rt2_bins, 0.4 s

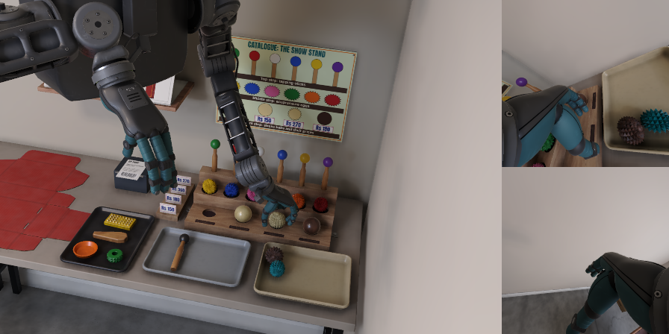R 422 -201 668, 0 0 -100, 100 0 0, 96, tips 15 -12 123, 21 106 124, 4 106 125, -13 107 122. L 170 418 111, -10 2 -99, -42 -91 3, 63, tips 16 -8 124, 24 -86 125, 6 -85 125, -10 -40 66. Base. Camera 1091 -641 1170, -60 60 -53, 68 73 7

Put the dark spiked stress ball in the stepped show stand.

0 128 128 128 128 128 128 0 128 128 128 128 128 128 128 128 128 128 128 128 146 110 130 133 138 182 87 128 128 128 128 128 128 128 128 128 128 128 128 128 128 128
